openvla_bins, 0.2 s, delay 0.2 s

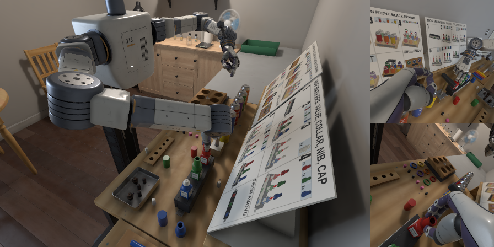R 78 79 681, 0 78 62, 10 -62 78, 12, tips 15 33 124, 24 60 126, 6 60 125, -10 43 56, -22 42 51. L 161 -228 835, -56 83 -3, -68 -43 59, 0, tips 33 -78 95, 28 -110 121, 5 -40 64, -9 -38 59, -22 -37 55. Base. Camera 601, -1 -80 -60

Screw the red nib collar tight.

128 128 128 129 167 157 0 128 128 128 128 128 128 128 128 128 128 128 128 128 128 128 128 128 128 128 128 128 0 128 128 128 128 128 128 128 128 128 128 128 128 128 128 128 128 128 128
